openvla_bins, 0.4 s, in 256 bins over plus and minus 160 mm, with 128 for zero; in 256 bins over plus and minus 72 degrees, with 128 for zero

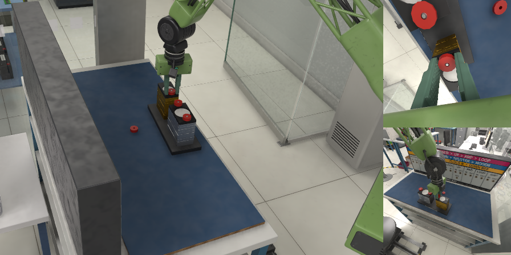R -68 -115 1503, -9 78 62, -97 8 -25, 25. Base. Camera 973, 9 -78 -62

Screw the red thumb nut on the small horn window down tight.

128 128 128 122 178 167 0 128 128 128
